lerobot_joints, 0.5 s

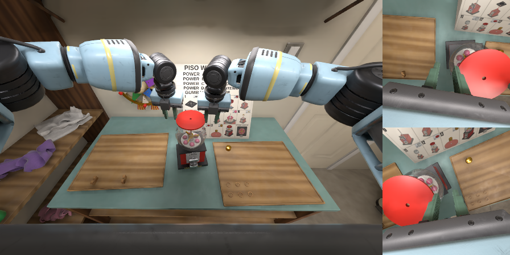R joints 114 21 -98 87 93 -85 73, 524 -83 281, 14 -3 -99, -13 -99 1, 29. L joints 123 17 -114 81 106 -72 51, 549 87 282, 14 -1 -99, -13 -99 -1, 29. Torso joints 498. Base. Head 0 44. Camera 121 0 627, 72 0 -70, 0 -100 0
{"right_j1.pos": 113.6, "right_j2.pos": 20.6, "right_j3.pos": -98.3, "right_j4.pos": 86.6, "right_j5.pos": 92.8, "right_j6.pos": -84.7, "right_j7.pos": 73.1, "right_grip.pos": 26, "left_j1.pos": 122.9, "left_j2.pos": 17.4, "left_j3.pos": -113.7, "left_j4.pos": 80.8, "left_j5.pos": 105.9, "left_j6.pos": -72.5, "left_j7.pos": 51.0, "left_grip.pos": 26, "t1.pos": 498.4, "forward.pos": 0.0, "left.pos": 0.0, "turn_left.pos": 0.0, "pan.pos": 0.0, "tilt.pos": 44.1}

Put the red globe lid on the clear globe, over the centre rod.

{"right_j1.pos": 111.9, "right_j2.pos": 21.0, "right_j3.pos": -98.7, "right_j4.pos": 87.5, "right_j5.pos": 91.1, "right_j6.pos": -82.6, "right_j7.pos": 73.0, "right_grip.pos": 27, "left_j1.pos": 121.3, "left_j2.pos": 17.3, "left_j3.pos": -114.0, "left_j4.pos": 81.6, "left_j5.pos": 104.5, "left_j6.pos": -70.6, "left_j7.pos": 52.6, "left_grip.pos": 27, "t1.pos": 498.5, "forward.pos": 0.0, "left.pos": -0.1, "turn_left.pos": 0.0, "pan.pos": 0.0, "tilt.pos": 44.1}
